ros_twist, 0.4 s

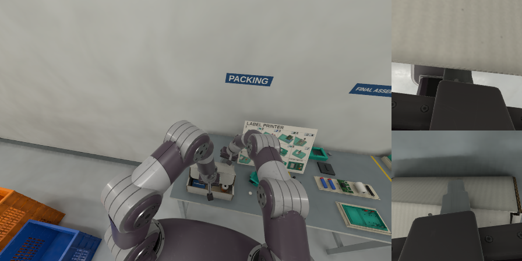R 551 -54 77, 0 30 -95, 1 -95 -30, 0. L 366 2 125, 18 -10 -98, -1 -99 10, 0. Base. Camera 23 15 865, 69 13 -71, 19 -98 0

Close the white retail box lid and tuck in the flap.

right_twist: {linear: {x: 0.000, y: 0.000, z: 0.000}, angular: {x: 0.00, y: 0.00, z: 0.00}}
right_gripper: {position: 0.000}
left_twist: {linear: {x: 0.015, y: 0.000, z: 0.004}, angular: {x: 0.00, y: -0.03, z: 0.01}}
left_gripper: {position: 0.000}
cmd_vel: {linear: {x: 0.000, y: 0.000}, angular: {z: 0.000}}
